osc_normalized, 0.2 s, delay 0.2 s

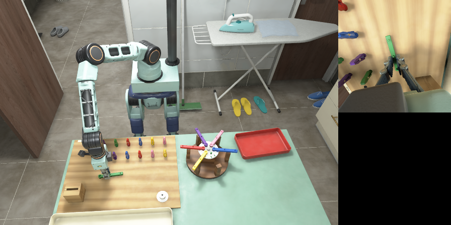R 550 -219 32, 0 0 -100, 100 10 0, 13. Base. Camera 1163 82 1131, -67 1 -74, 4 100 -2

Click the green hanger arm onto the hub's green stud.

[0.000, -0.001, 0.178, 0.000, 0.000, 0.000, 1.00, 0.000, 0.000, 0.000]
